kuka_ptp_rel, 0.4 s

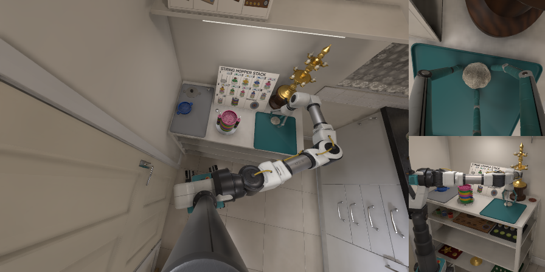R joints 75 86 -87 68 -86 77 -68, 430 -664 16, 0 0 -100, -64 -77 0, 80, tips 0 -47 200, 40 23 200, -40 23 200. Torso joints 377. Base. Camera 49 -22 1014, 33 -5 -94, -17 -99 -1

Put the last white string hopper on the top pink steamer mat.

PTP_REL {A1 -0.02, A2 -0.05, A3 0.00, A4 -0.09, A5 0.03, A6 -0.01, A7 -0.05}
GRIP(70.2)
SET_thumb({thumb_x 0.0, thumb_y 4.7, thumb_z -0.1})
SET_index({index_x -4.2, index_y -2.9, index_z -0.3})
SET_middle({middle_x 3.7, middle_y -2.7, middle_z 0.1})
